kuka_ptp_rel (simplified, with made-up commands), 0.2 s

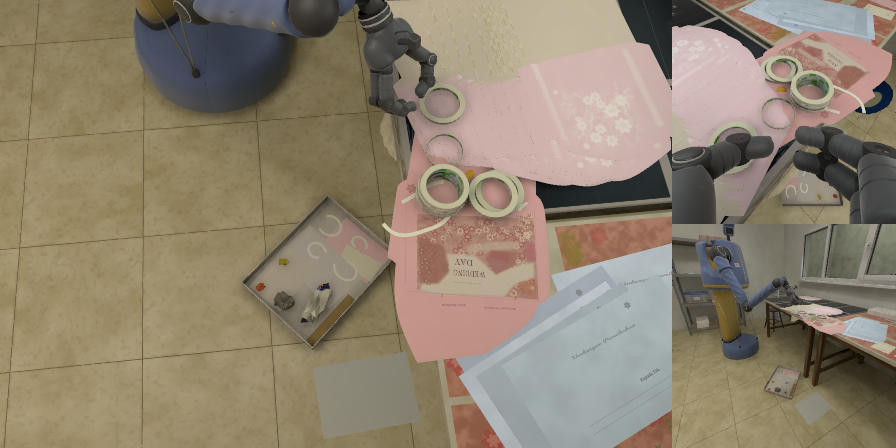R joints 27 2 2 103 -70 -90 163, 911 -201 856, 64 -5 -77, -9 -100 -1, 21, tips 0 -23 159, 15 21 160, -15 21 160. Torso joints 675. Camera 1173 -806 1894, -20 28 -94, 78 63 2

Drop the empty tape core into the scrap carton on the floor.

PTP_REL {A1 1.12, A2 -2.31, A3 -1.62, A4 -4.09, A5 8.23, A6 -3.57, A7 -5.78}
GRIP(21.6)
